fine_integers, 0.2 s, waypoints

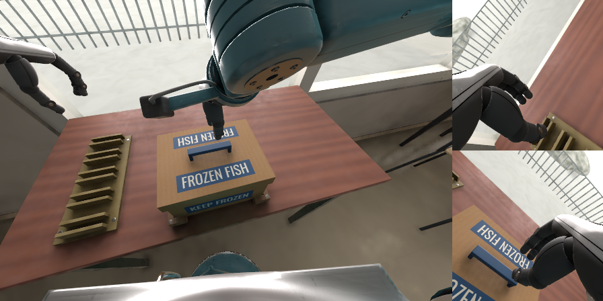R 414 5 233, 2 2 -100, 98 20 2, 27, tips 15 26 124, 21 68 125, 4 68 125. L 499 329 257, 0 0 -100, -98 21 0, 49, tips 15 -15 125, 21 -79 125, 4 -79 125. Base. Head -4 53. Camera 182 -4 458, 60 -4 -80, -6 -100 0
41377,487,23267,19883,24268,377,2678,1455,2594,12416,2088,6792,12548,376,6752,12515,49907,32947,25718,-19738,24394,0,4910,1492,-1484,12464,2081,-7877,12515,401,-7910,12536,0,0,0,-619,9298

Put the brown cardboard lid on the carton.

42419,-3734,25719,19886,24272,350,2655,1471,2617,12430,2085,6799,12546,380,6739,12520,49914,32887,25729,-19736,24391,14,4837,1490,-1502,12464,2076,-7856,12512,397,-7870,12535,-2,1,0,-630,9274
